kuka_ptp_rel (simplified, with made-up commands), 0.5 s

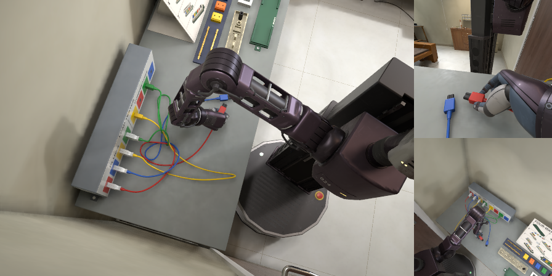R joints -20 124 -53 108 -30 69 55, 87 -423 864, -60 -8 -80, -15 99 2, 7, tips 13 25 104, 13 53 105, 6 37 57, -8 34 51, -18 33 46. Torso joints 590. Base. Camera 474 -284 1915, -26 -11 -96, -59 80 6

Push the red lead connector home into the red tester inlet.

PTP_REL {A1 15.45, A2 7.40, A3 -7.68, A4 6.49, A5 -6.76, A6 -6.89, A7 -19.36}
GRIP(0.0)
SET_middle({middle_x 0.1, middle_y 1.1, middle_z -2.9})
SET_ring({ring_x 0.8, ring_y 0.8, ring_z -2.8})
SET_little({little_x -0.4, little_y 1.1, little_z -2.3})
